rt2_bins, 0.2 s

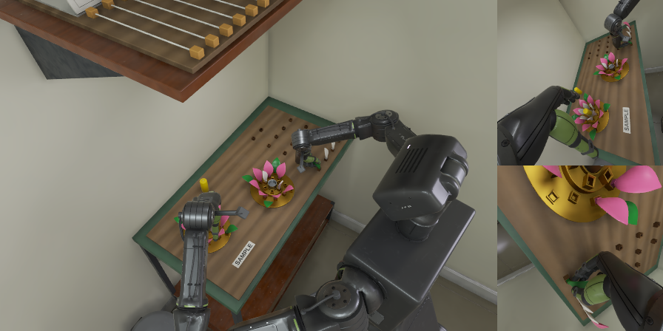R 472 -352 49, -46 -64 -62, 69 18 -70, 6, tips 15 34 124, 24 55 126, 7 56 125, -10 40 66, -21 39 60. L 461 202 310, 0 0 -100, -70 72 0, 96, tips 15 12 123, 21 -106 124, 4 -106 125, -13 -107 122, -28 -104 102. Base. Camera 15 488 1192, 45 -44 -78, -73 -68 -4

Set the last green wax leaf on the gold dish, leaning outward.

0 128 128 128 128 128 128 255 128 127 128 128 128 128 128 127 128 128 128 128 128 128 128 128 128 128 128 128 128 0 128 128 128 128 128 128 128 128 128 128 128 128 128 128 128 128 128 128
